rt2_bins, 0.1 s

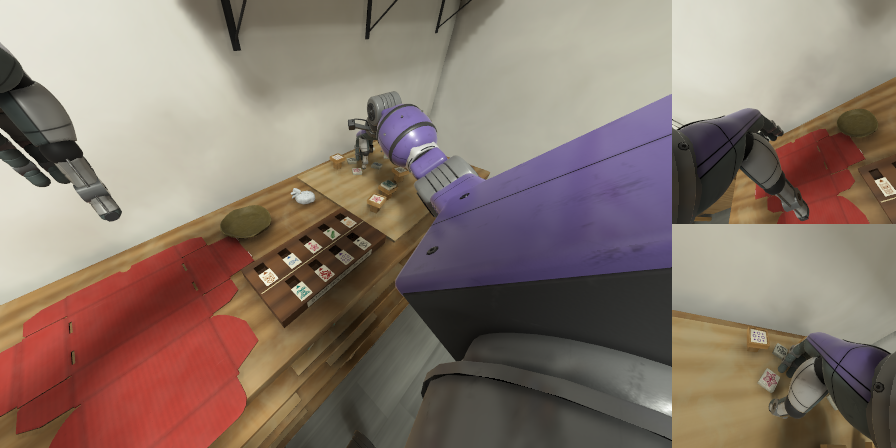R 520 -683 869, 0 1 -100, 72 -70 0, 42, tips 15 18 125, 24 75 125, 6 76 125, -10 41 66. L 480 -64 1109, 0 0 -100, -100 0 0, 96, tips 15 12 123, 21 -106 124, 4 -106 125, -13 -107 122. Base. Head -52 43. Camera 158 -66 1239, 44 -58 -68, -79 -61 0

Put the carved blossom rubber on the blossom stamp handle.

0 132 126 123 128 129 125 143 128 128 128 128 128 128 128 128 128 128 128 128 128 128 128 128 128 128 0 128 128 128 128 128 128 128 128 128 128 128 128 128 128 128 128 128
